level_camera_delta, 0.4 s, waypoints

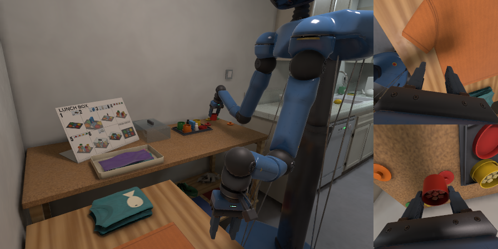R 228 424 1688, -16 94 30, -89 0 -46, 57. L 113 466 491, -12 99 -1, -99 -12 -10, 47. Base. Camera 516, 1 29 96, 100 -2 0

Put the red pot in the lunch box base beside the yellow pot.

R430501414499478500497 L500500500 B500500500
